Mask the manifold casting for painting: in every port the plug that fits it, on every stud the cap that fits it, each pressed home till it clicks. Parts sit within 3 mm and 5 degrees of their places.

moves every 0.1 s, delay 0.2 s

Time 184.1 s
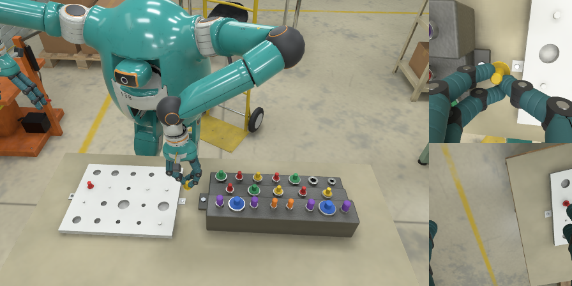C543 R355636445500600500597500477126t500425646i512574647m488574647e308588503 L484672400508599493401509506000t500507644i512487647m488499644e547585428

L552499510
L551500511
L551500511
L552500510
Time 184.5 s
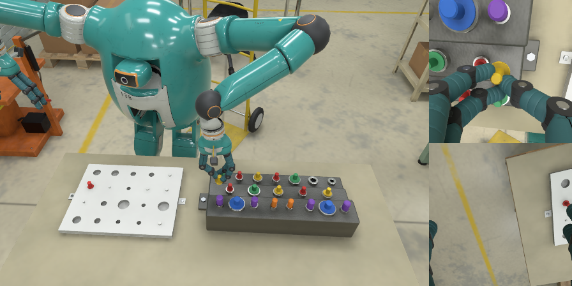C543 R355636445500600500597500477126t500425646i512574647m488574647e308588503 L507672404508599493401509506000t500507644i512487647m488499644e564586445

L552500510501500499500
L552500511
L551500511
L551500510e511507542
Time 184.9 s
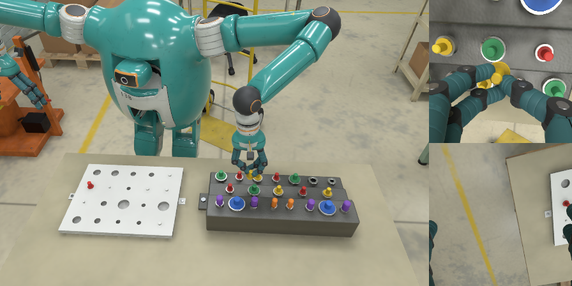C543 R355636445500600500597500477126t500425646i512574647m488574647e308588503 L530672408509599493401509507000t500507644i512487647m488499644e574589465

L551502510e508508538
L552504511e505506534
L551505511e503504529
L550506511e501503524
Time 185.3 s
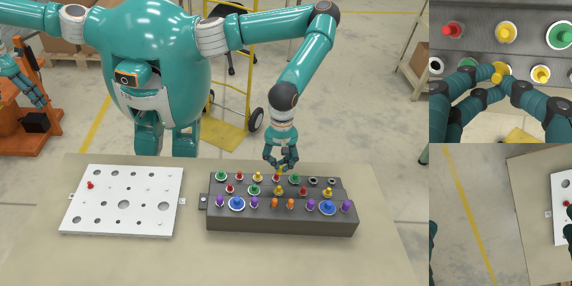C543 R355636445500600500597500477126t500425646i512574647m488574647e308588503 L552672412508599493401509507000t500507644i512487647m488499644e578591483

L544505509t500490495i500516493e500502517
L535504507e500502512
L519502504
L505501501
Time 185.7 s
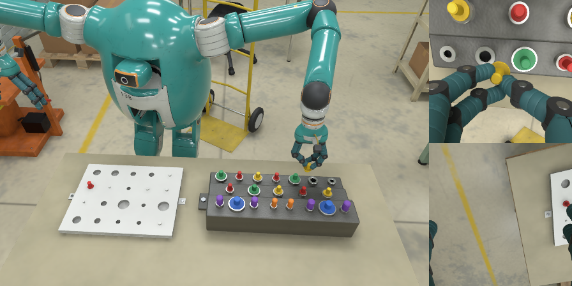C543 R355636445500600500597500477126t500425646i512574647m488574647e308588503 L573675416508599493401509507000t500507644i512487647m488499644e578593491

hold
hold
L499510495
L498519490
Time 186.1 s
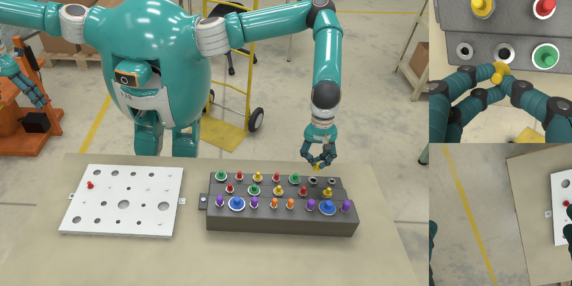C543 R355636445500600500597500477126t500425646i512574647m488574647e308588503 L576675417509599493401509507000t500507644i512487647m488499644e578593491

L499518492
L500513497
L500510501
L500509501
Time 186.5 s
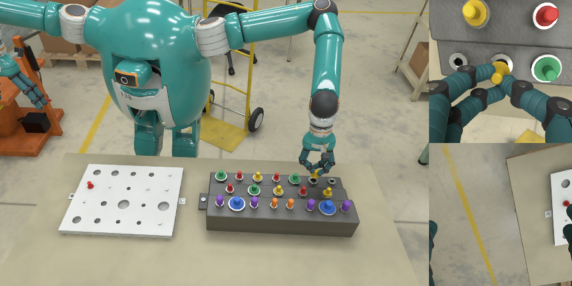C543 R355636445500600500597500477126t500425646i512574647m488574647e308588503 L575682414509599493401509506000t500507644i512487647m488499644e578592485

L500508500
L499508500
L499508500
L500509500
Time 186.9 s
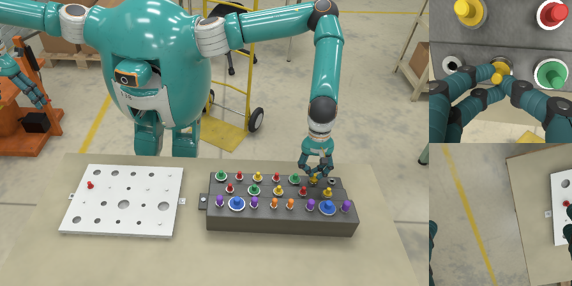C543 R355636445500600500597500477126t500425646i512574647m488574647e308588503 L575686414509599493401509506000t500507644i512487647m488499644e578591483

hold
Lt500491496
L501506500
hold
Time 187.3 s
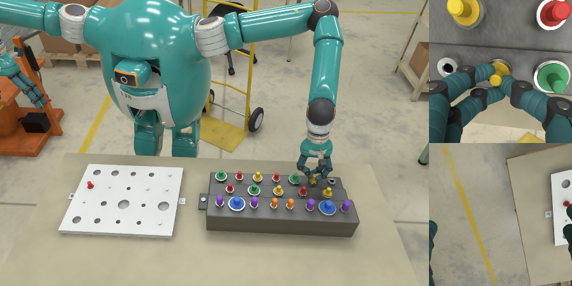C543 R355636445500600500597500477126t500425646i512574647m488574647e308588503 L575687414509599492401510506000t500506643i512487646m488499644e578591482

L501505500
L501501500
L500497499
L500497499
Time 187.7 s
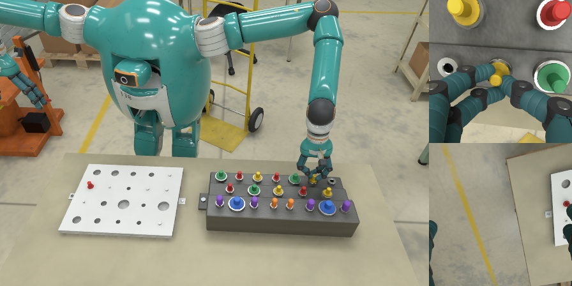C543 R355636445500600500597500477126t500425646i512574647m488574647e308588503 L575687414509599492401510506000t500507644i512487646m488499644e578591483

hold
hold
hold
Lt500493497i500512495m500503499
L500500500t500498499i500504498m500501499
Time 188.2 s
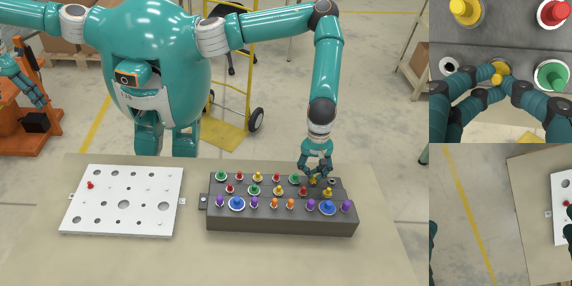C543 R355636445500600500597500477126t500425646i512574647m488574647e308588503 L575686414509599493401509506000t500508645i512487647m488499644e578591483

L500499500t500501500i500499500m500499500
L499496500t500502500i500498500m500498500
L500490500t500503500i500497500m500496500
L498485500t500500499i500501500m500499500
L487483500t500505500i500496500m500493501
L474485499t500506501i500498500m500490502
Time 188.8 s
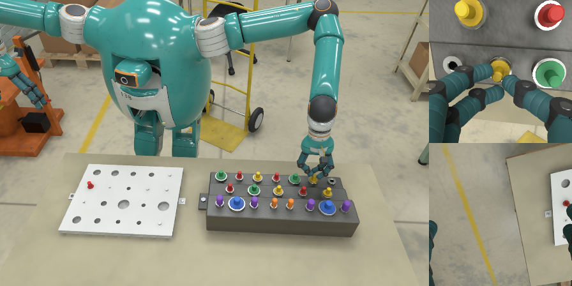C543 R355636445500600500597500477126t500425646i512574647m488574647e308588503 L575682414509599493401509506003t500510644i512484647m488496644e578591485

L461490499t500506501i500499500m500490502
L451495499t500504501m500492502e500502488
L447498499
L447498498
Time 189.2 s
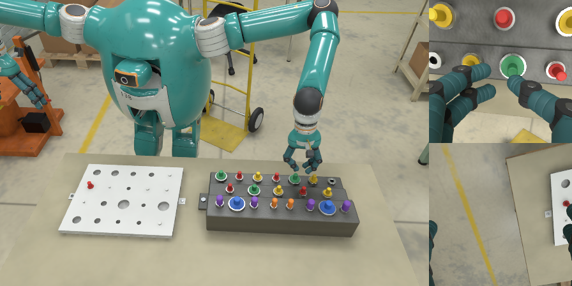C543 R355636445500600500597500477126t500425646i512574647m488574647e308588503 L559677414509599493401510507015t500517645i512483647m488486646e578591483

L447498499
L446498499
L446498499m500499500
L447498499
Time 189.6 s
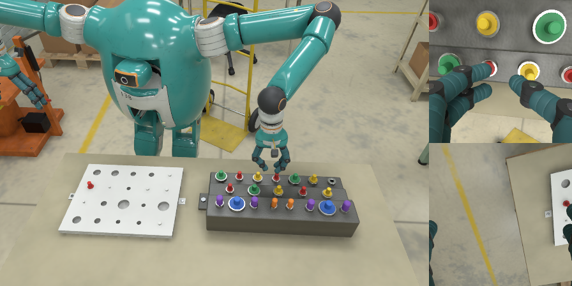C543 R355636445500600500597500477126t500425646i512574647m488574647e308588503 L535676414509599493401510507017t500517646i512483647m488484646e575589470

L448498499
L446499500500500501500
L447500500e471493451
L447502500e464493451
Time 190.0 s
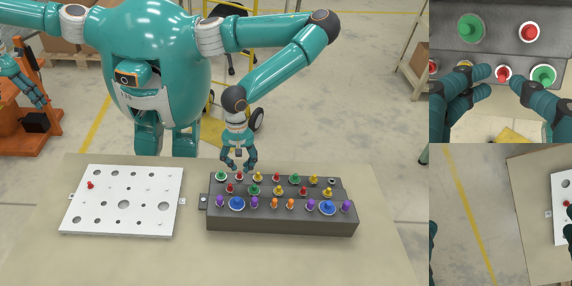C543 R355636445500600500597500477126t500425646i512574647m488574647e308588503 L512676414509599493401510507017t500518646i512483647m488483646e567588450

L447504500e460496453
L447505500e455500455
L447504500e453500460
L447506500e451503464
